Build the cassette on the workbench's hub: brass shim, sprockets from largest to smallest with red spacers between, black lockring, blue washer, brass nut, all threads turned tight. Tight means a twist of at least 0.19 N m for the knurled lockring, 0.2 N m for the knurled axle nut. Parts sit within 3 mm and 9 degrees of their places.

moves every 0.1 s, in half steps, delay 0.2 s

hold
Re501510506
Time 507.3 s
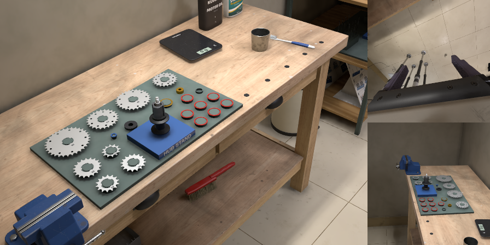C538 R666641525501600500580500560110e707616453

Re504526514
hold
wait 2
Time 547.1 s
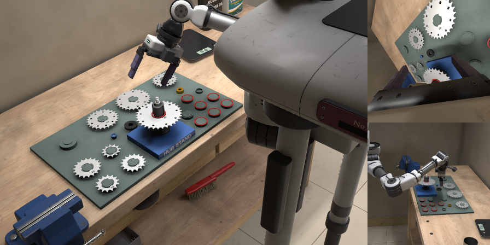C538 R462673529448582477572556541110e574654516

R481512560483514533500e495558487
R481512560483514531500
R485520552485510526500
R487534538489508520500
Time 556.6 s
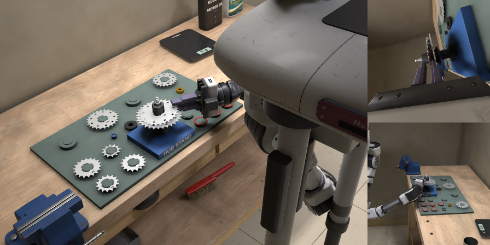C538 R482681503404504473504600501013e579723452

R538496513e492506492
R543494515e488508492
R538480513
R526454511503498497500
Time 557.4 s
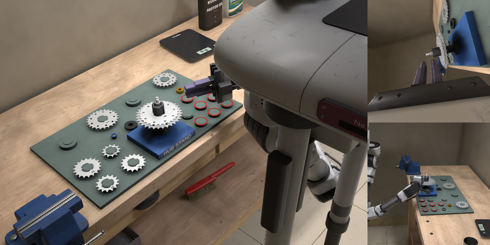C538 R491669507405510471510599504012e585718459

R473436513518492471500
R479456511517492469500
R489476509517492469500
R499496507517492469500
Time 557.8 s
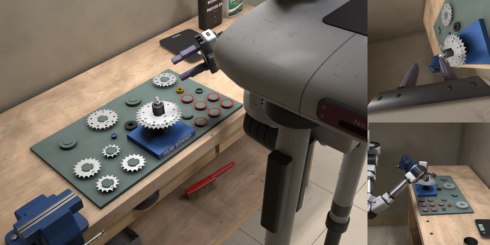C538 R486654510412535468531593518052e595692485

R505516507517494469500
R513534505517494469500
R517546504519492468500e510452513
R520550502519492468500e508456510
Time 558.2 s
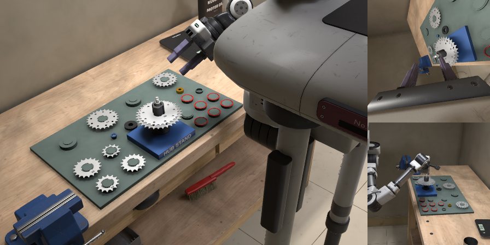C538 R486654512425559470550581531052e596674497

R520552502517492467500e506456510
R521550504517492467500
R523550503518492466500
R523548503519492468500
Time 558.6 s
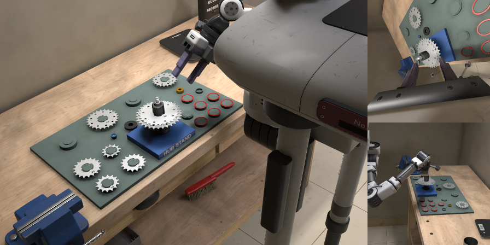C538 R490665512443578474565562544052e597665499

R523548503517492469500
R521548504517492467500
R522548506518492466500
R524546505519492468500e490458513
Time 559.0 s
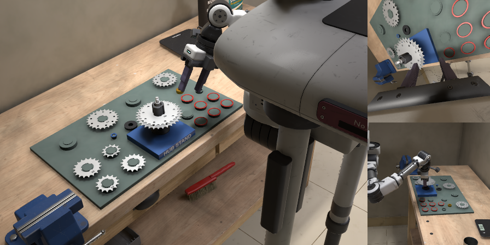C538 R496677513467593484575536555052e596655503

R524544505517492469500
R523544503516492470500
R517546504513492475500
R512552504509496481500
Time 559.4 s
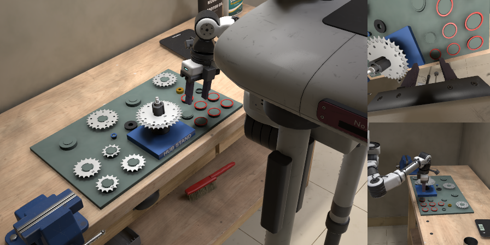C538 R500685514488599494577513562052e594649505

R507548501506498489500
R503534501
R500518500
R502510499
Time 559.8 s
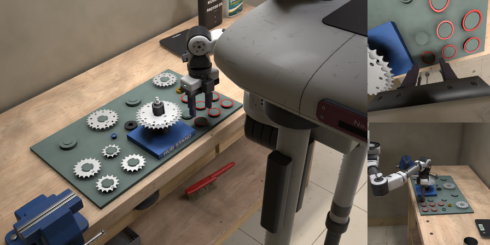C538 R502695515500600500576500565052e591648507

R500506500
R500502500
hold
hold
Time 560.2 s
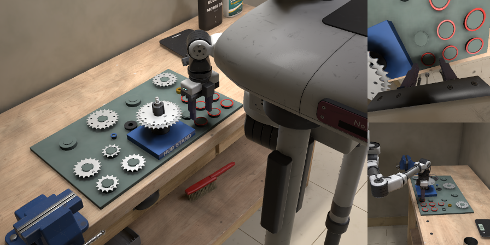C538 R502697515500600500576500565052e591650507

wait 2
R500518500
R500534500e499508498
R499534498
R500524500
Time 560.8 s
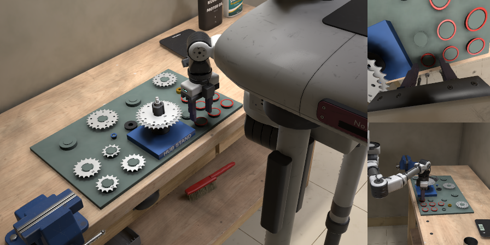C538 R503700515500600500576500565052e592650507

R500514500
R500508500
hold
hold
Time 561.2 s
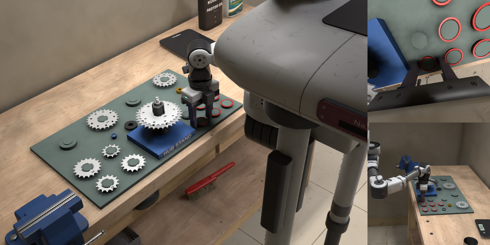C538 R503704515500600500576500565052e592652506

R500500500500500500470
hold
hold
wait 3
R500496500
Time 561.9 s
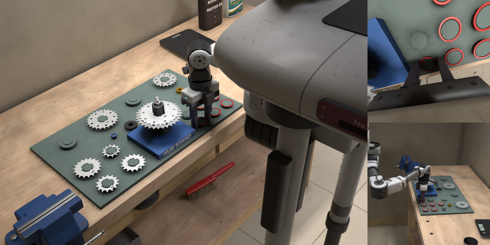C538 R503705515500600500576500565041e592652506

R500480500
R498458496
R498432484
R496412469
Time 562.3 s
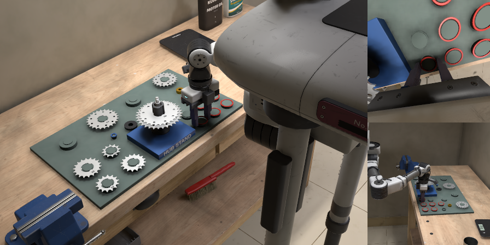C538 R502703515500600500576500565041e592652506

R492404460
R486406456e483400505
R467412457e468394511
R449420461e444420521
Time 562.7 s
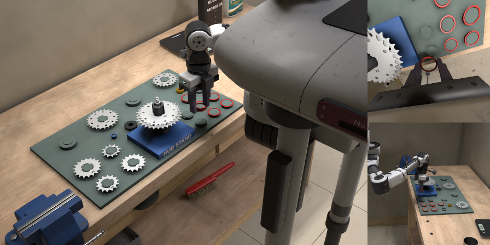C538 R501686509500600500576500565041e590644508

R425440471
R408460482
R406480492
R414498497
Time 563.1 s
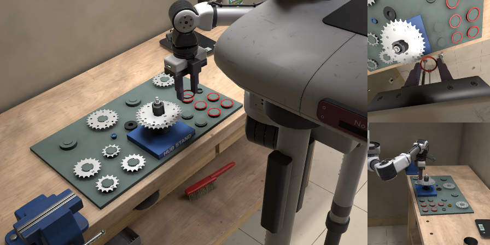C538 R491669501500600500576500565041e579626512

R442520500
R470534502e471508508
R489532500e493508503
R497522499
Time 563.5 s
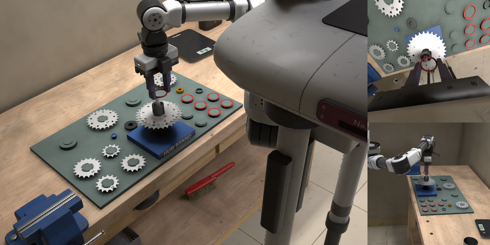C538 R474668500500600500576500565041e561623518

R500514500
R501508502
hold
hold
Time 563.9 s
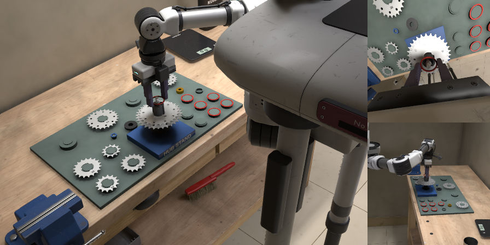C538 R472673500500600500576500565041e560624519

R500500500
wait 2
R499502498
R501506497
R501508497
R499508498
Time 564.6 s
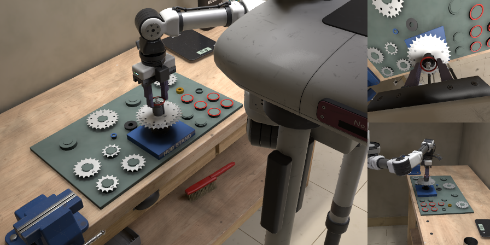C538 R472674500500600500576500565041e560625519

R500506500
R500506500
R500506500
R500506500
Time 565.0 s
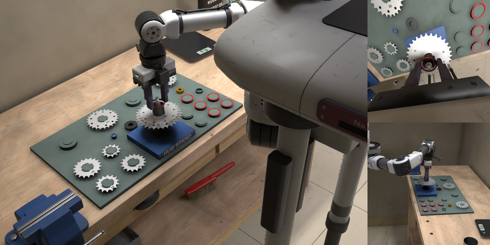C538 R472675500500600500576500565041e560626519

R500506500
R500508500
R500510500
R500510500
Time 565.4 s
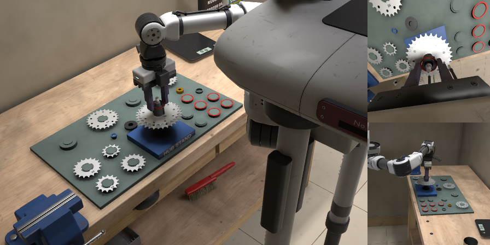C538 R472677500500600500576500565041e560626519

R500510500
R500512500
R500512500
R500512500
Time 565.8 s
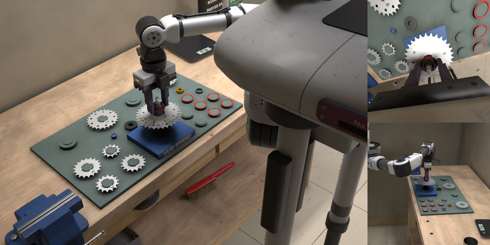C538 R472679500500600500576500565041e560627519

R500510500
R500510500
R500508500
hold
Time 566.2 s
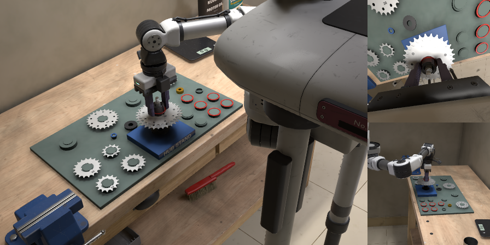C538 R472681500500600500576500565041e560629520

hold
hold
R500500500500500500510
hold
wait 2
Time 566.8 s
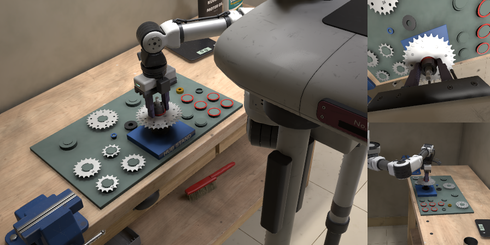C538 R472682500500600500576500565041e560629520

hold
hold
R500488500
R500468500
R500446500e498468494
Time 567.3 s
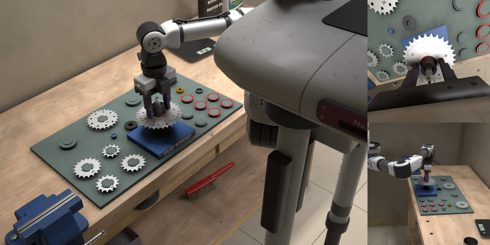C538 R472682500500600500576500565051e560629520

R498430501e497460493
R488438507e485466495
R471470514
R449504523499502498540
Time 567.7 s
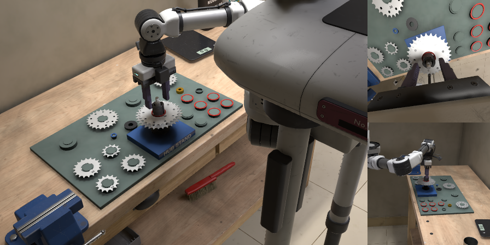C538 R472672500500600500576500565051e560624519

R427530533499504498540
R412544539500506500540
R409548542501506502540e421516507
R409546542503504501540
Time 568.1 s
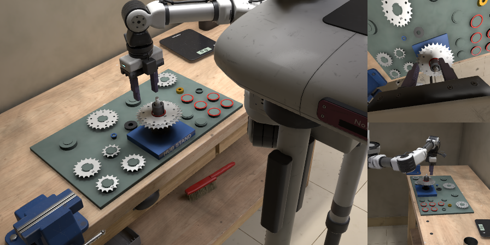C538 R462671505501600499577500564051e550623520

R409546542503504501535
R408548540500506500500
R409548542500506500500e414526490
R422552537e428526489
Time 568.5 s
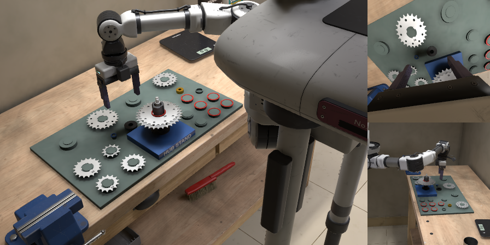C538 R443680514501600500579500561098e532628521

R445556525503502501500e449528491
R469550515e474528496
R485536506501502502500e493518499
R496520502
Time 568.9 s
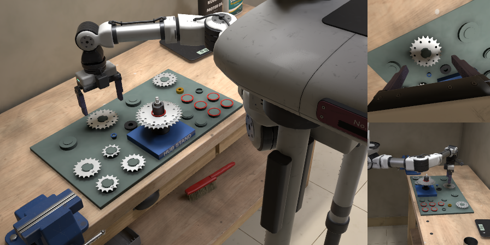C538 R427691521501600499581499559110e516634519

R500510500
R500506500
hold
hold
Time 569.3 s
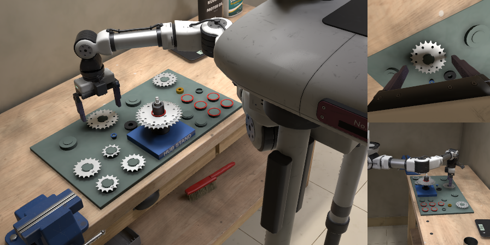C538 R425696522501600500581500558110e515636519

hold
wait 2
R500516500
R500532500
R500536500
